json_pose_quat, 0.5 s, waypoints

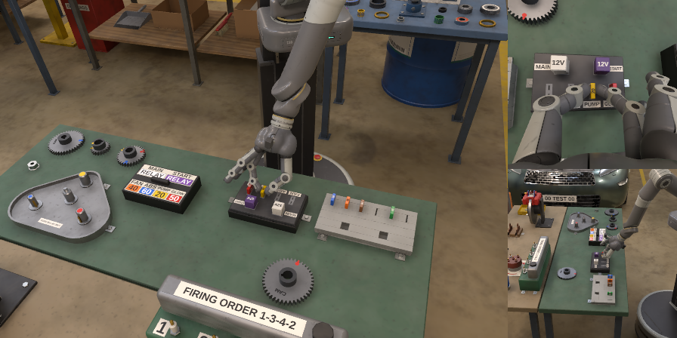R 559 -179 65, 44 -36 -82, -52 -85 10, 8, tips 0 -16 175, 30 100 175, 0 16 177, -30 102 174. Base. Camera 1395 -250 914, -73 4 -68, 12 99 -7
{"arm": {"position": [0.559, -0.179, 0.065], "rotation": [0.124, 0.922, -0.244, 0.273], "gripper": 0.008, "thumb": [0.000, -0.016, 0.175], "index": [0.030, 0.100, 0.175], "middle": [0.000, 0.016, 0.177], "ring": [-0.030, 0.102, 0.174]}, "base": [0.000, 0.000, 0.000]}

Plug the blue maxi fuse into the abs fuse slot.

{"arm": {"position": [0.575, -0.116, 0.103], "rotation": [0.119, 0.923, -0.244, 0.271], "gripper": 0.012, "thumb": [0.000, -0.019, 0.176], "index": [0.030, 0.120, 0.161], "middle": [0.000, 0.017, 0.178], "ring": [-0.030, 0.120, 0.161]}, "base": [0.000, 0.000, 0.001]}
